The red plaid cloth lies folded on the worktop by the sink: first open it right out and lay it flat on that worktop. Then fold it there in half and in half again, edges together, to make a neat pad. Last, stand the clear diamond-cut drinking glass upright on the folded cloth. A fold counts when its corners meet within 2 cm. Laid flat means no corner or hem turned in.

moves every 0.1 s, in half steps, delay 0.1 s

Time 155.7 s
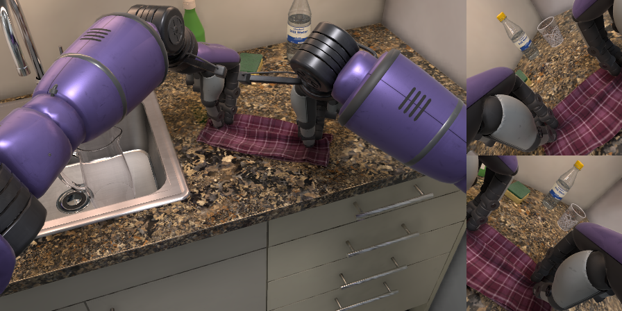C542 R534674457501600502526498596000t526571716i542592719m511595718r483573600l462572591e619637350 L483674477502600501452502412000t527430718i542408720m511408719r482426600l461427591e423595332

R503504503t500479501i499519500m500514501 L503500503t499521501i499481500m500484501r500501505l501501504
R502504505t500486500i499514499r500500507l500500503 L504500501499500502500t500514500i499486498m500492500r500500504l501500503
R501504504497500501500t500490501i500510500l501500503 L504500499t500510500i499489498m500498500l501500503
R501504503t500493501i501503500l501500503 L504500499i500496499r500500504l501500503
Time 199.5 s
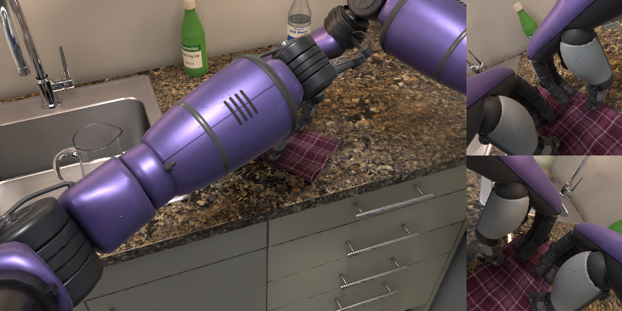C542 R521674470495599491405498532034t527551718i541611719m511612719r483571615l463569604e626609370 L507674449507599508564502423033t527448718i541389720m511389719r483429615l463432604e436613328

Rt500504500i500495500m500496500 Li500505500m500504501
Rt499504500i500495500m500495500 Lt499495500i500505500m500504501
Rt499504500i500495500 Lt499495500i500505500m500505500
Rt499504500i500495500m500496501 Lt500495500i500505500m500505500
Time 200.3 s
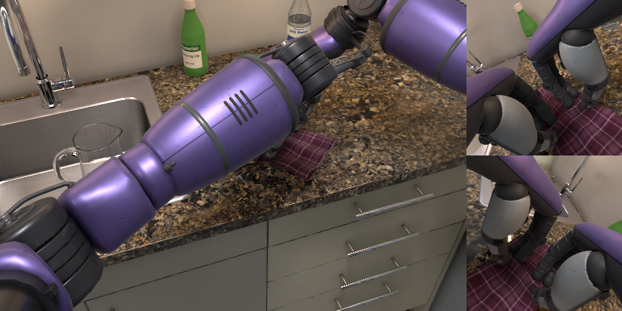C542 R521674470495599491405498531014t526560718i541598720m511602719r483571615l463569604e626610370 L507674449507599509564502423010t527437718i541403720m511400719r483429615l463432604e436613328

Rt500505500i500494500m500495500 Lt500494500i500506500m500499500
Rt500506500i500493500m500495500 Lt499494499i500507499
Rt500507499i500492499m500495500 Lt499493499i500507499
Rt499502499m500494500 Lt499493499i499504499
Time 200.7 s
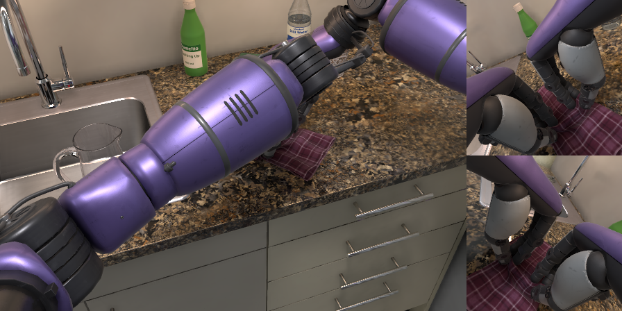C542 R521674470495599491405498532005t527564719i542593721m511597720r483571615l463569604e626609370 L507674449507599509564502423002t527432718i542408720m511400719r483429615l463432604e436613328

Rt499501499i499497499m500494500 Lt500495498i498505498m500502499
Rt499503499i499497499m500499499 Lt500487496i497509497m499506498r499500496l500499496
Rt500511497i498495498m499498498r500500498l500500498 Lt501481494i497512496m499509497r500500495l501499495
Rt501517495i498492497m499495497r500500495l501500495 Lt501480494i497513496m499509497r500500495
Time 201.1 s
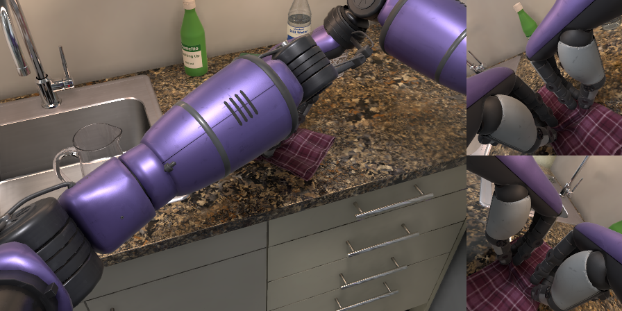C542 R521674469495599491405498532000t527565718i542589720m511593719r483571615l463569604e626610370 L507674449507599509564502423000t527430718i542408721m511401719r483429613l463431602e436613328

Rt501520494i497490497m499493497r500500495 Lt501480493r500499495l501499496
Ri497490496r500500495l501501496 Lr500499495l501499496
Rr500501495l501501496 Lm500507497r500499495l501499496
Rr500501495l501501496 Lr499499495l500499496
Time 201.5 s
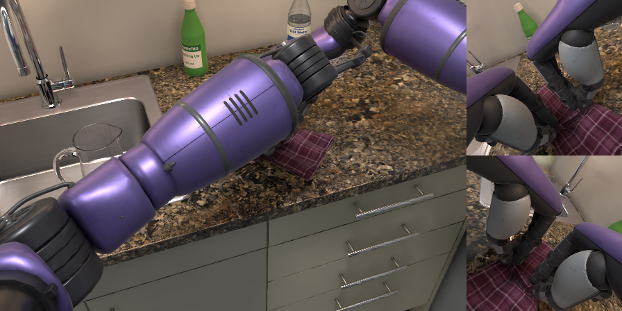C542 R521674469495599491405498532000t527569717i542588720m511591718r483570609l463569598e626609370 L507674449508599509564502423000t527429718i543408721m511403719r483429606l463430596e436613328

Rm500494497r499501495l501501496 Lr499499495l500499496
Rr499501495l500501496 Lr499499495l500499496
Rr499501495l500501496 Lr500498496l500499497
Rr500501496l500501496 Ll500498498
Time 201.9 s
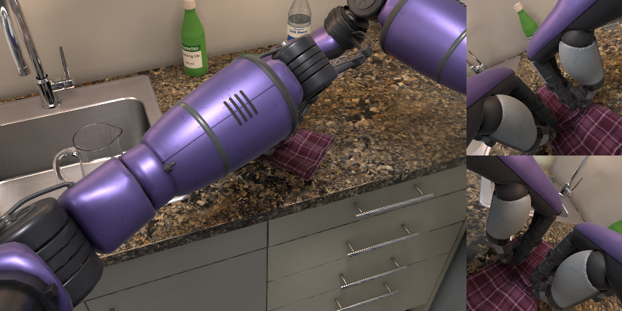C542 R521674469495599491405498532000t527569717i542589720m511592718r483571603l463571593e626610370 L507674449508599509564502423000t528429718i543408721m511403718r483428600l462428591e436613328

Rr500502497l500501497 Lr499497498
Rl500502498
Rr499503498
hold
Rr499502499
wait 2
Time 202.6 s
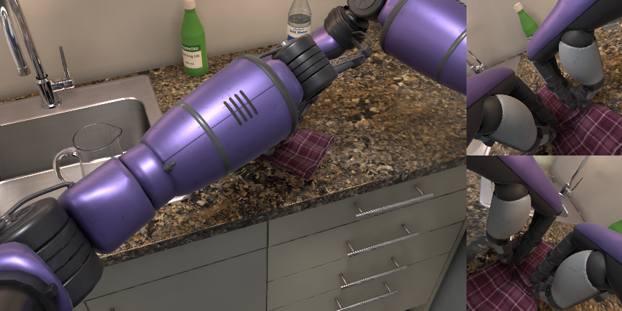C542 R521674469495599491405498532000t527569717i542589720m511592718r482575598l461574589e626610370 L507674449508599509564502423000t528429718i543408721m511403718r482425598l461426589e436613328

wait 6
R503498499 L499502496
R503488499 L499492496
R504480499 L499482496
R504470501 L499472496
R504466499 L499468496
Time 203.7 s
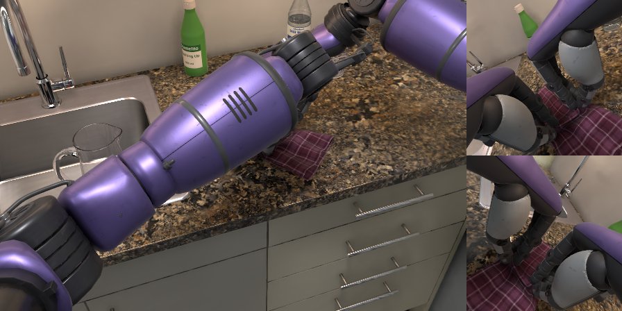C542 R521672469495599491405498532000t528570717i542589720m511592718r482575598l461574589e627609370 L507672449508599509564502423000t527429718i543408721m511404718r482425598l461426589e436613328

R503474499 L499478497
hold
hold
hold
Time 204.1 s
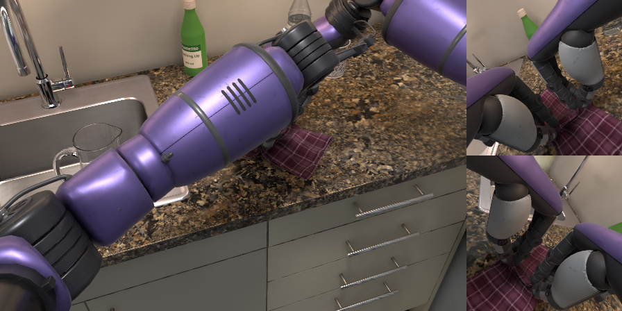C542 R521668469495599491405498532000t528570717i542589720m511592718r482575598l461574589e627608371 L507668449508599509564502423000t527428718i543408721m511404718r482425598l461426589e436611329

hold
hold
Rt500512496i498494498m499497498r500500501l501499502 Lt501486495i497509496m499503498r500500501l501501501
Rt499497499i500508500m500509500r500500506l500500505 Lt500503499i500491501m500493500r500502507l502503505
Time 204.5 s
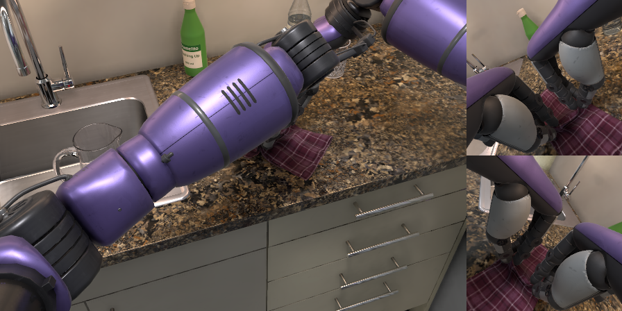C542 R521668469495599491405498532000t528570717i542589720m511592718r482575598l461574589e627608371 L507668449508599509564502423000t527428718i543408721m511404718r482425598l461426589e436611329

Rt499482500i500519501m500518500r500496514l502496511 Lt499519500i500482499m500483501r501506510l501502508
Rt499477501i500522501m500519501r500497509l502496511 Lt499524501i500478499m500482501r500502508l501503511
Ri499515500m500516501r500499504l501497508 Lt499519501i499484499m500487501r500501505
Ri500510499m500508501r500500504l501499504 Lt500508500i499493499m500495500r500500504l501502505
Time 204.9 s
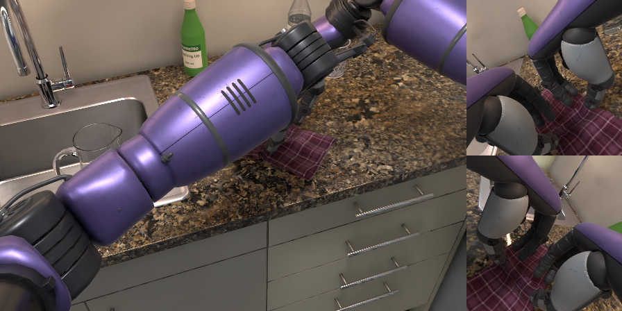C542 R521668470495599491405498532033t526551717i542609721m511611718r482571610l463569601e627608371 L507668449507599508564502423034t526448718i543388720m511386719r483430609l462430600e436611329

Ri500505499r500498505l500500503 Lr500500504
Rr500500504l501500502 Lr500500504l501500502
Rr500500502 Lr500500504
Rr500500501
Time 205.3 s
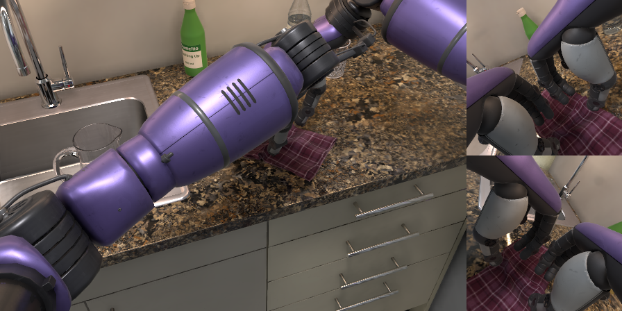C542 R521668470495599491405498532042t526547718i542616719m511616719r483571615l463569605e627608371 L507668449507599508564502423042t526452717i542384719m511384719r483430614l463432604e436611329

hold
hold
R501498498 L501500498
hold
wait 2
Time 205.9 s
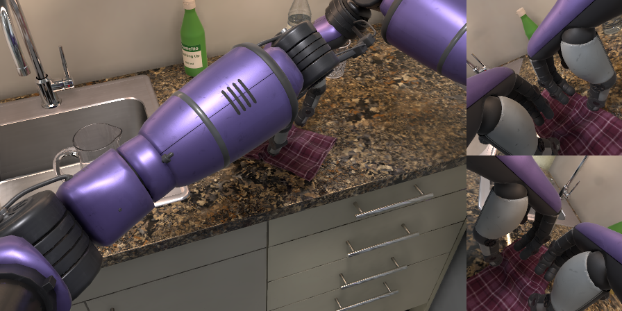C542 R521669470495599491405498532042t526547718i542616719m511616719r483570615l463569605e627608371 L507669449507599508564502423042t526452717i542384719m511384719r483430616l463431604e436611329

R501498496 L501498496
hold
hold
hold
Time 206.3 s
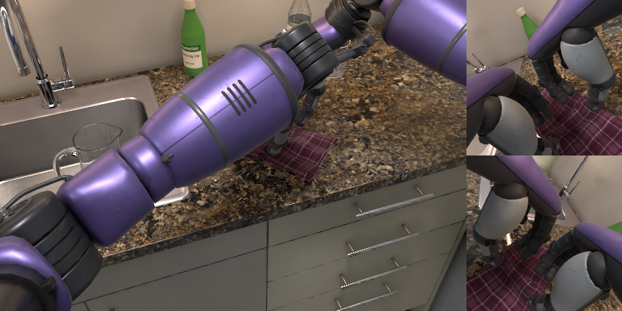C542 R521669470495599491405498532042t526547718i542616719m511616719r483570615l463569605e627608371 L507669449507599508564502423042t526452717i542384719m511384719r483430616l463431604e436611329

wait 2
Re458482504
Re448490498
Re442492496
Re440490495
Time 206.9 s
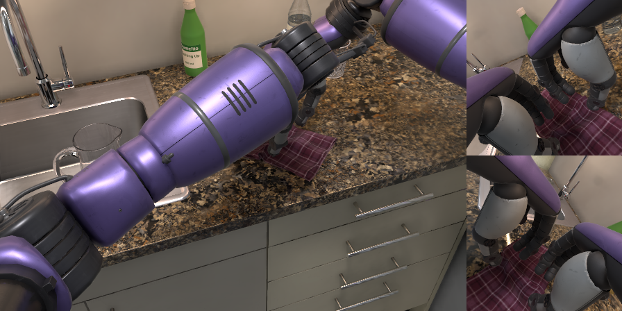C542 R521669470495599491405498532042t526547718i542616719m511616719r483570615l463569605e625610370 L507669449507599508564502423042t526452717i542384719m511384719r483430616l463431604e436611329

Re437488496
Re439484497
Re444480501
hold
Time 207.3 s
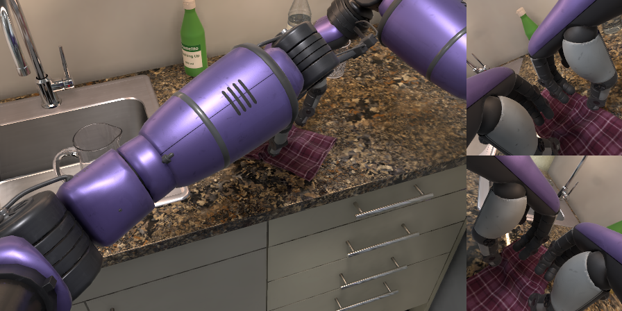C542 R521669470494599491405497532042t526547718i542616719m511616719r483570615l463569605e619614367 L507669449507599508564502423042t526452717i542384719m511384719r483430616l463431604e436611329

hold
hold
hold
hold
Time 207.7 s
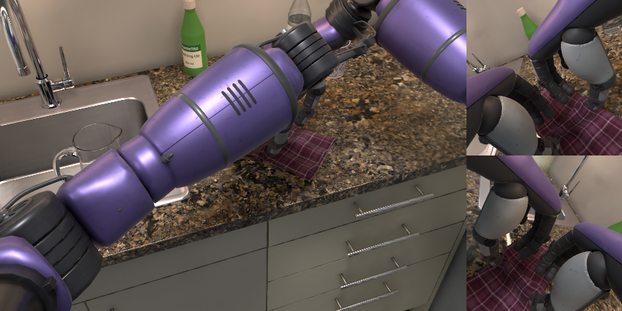C542 R521669470495599491405498532042t526547718i542616719m511616719r483570615l463569605e617615366 L507669449507599508564502423042t526452717i542384719m511384719r483430616l463431604e436611329

R501510496 L501510498
R501520496 L501522498
R501528496 L501528496e513504500
R501524498 L501524496
